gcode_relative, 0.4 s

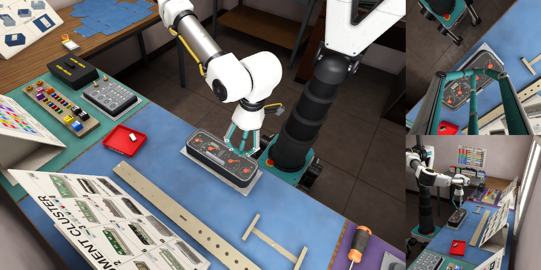R 422 -96 92, 0 0 -100, 96 28 0, 0, tips 0 -6 200, 5 2 200, -5 2 200. Base. Camera 811 62 684, -49 -38 -79, -62 78 0

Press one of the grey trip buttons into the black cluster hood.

G91 G1 X-0.7 Y0.1 Z-10.6 A-0.3 B0.1 C-0.2 S0.0
M100 (thumb) 0.0 2.7 -0.2
M100 (index) -4.2 -1.8 -0.9
M100 (middle) 3.9 -1.7 -1.1
